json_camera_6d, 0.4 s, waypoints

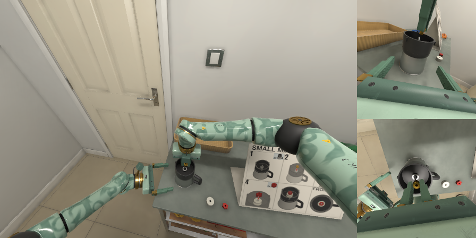R 34 203 569, 1 76 65, 99 6 -8, 17. L -50 279 601, 95 0 30, 24 62 -75, 110. Base. Head 3 40. Camera 670, 0 -77 -64
{"right": {"position": [0.034, 0.203, 0.569], "rotation": [0.103, -0.649, 0.754, 0.995, 0.062, -0.083], "gripper": 0.017}, "left": {"position": [-0.050, 0.279, 0.601], "rotation": [0.190, -0.786, -0.588, 0.237, 0.618, -0.749], "gripper": 0.110}, "base": [0.000, 0.000, 0.000], "head": [0.054, 0.699]}

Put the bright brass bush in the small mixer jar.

{"right": {"position": [0.034, 0.203, 0.569], "rotation": [0.104, -0.649, 0.754, 0.995, 0.062, -0.084], "gripper": 0.000}, "left": {"position": [0.038, 0.277, 0.635], "rotation": [0.190, -0.786, -0.588, 0.237, 0.618, -0.749], "gripper": 0.110}, "base": [0.000, 0.000, 0.000], "head": [0.056, 0.699]}
